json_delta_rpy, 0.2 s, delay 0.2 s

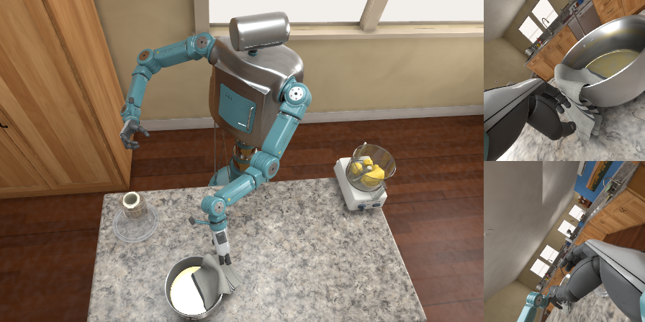R 530 -162 260, -3 98 21, 100 4 0, 44, tips 15 18 124, 21 76 125, 4 77 125. L 637 347 64, 4 7 -100, -48 -88 -8, 29, tips 13 -25 123, 23 -68 126, 3 -69 126. Camera 975 607 1289, -49 -31 -81, -61 79 7

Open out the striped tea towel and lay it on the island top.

{"right": {"grip": 0.46}, "left": {"position": {"x": 0.2, "y": 0.2, "z": -15.0}, "grip": 0.29}}
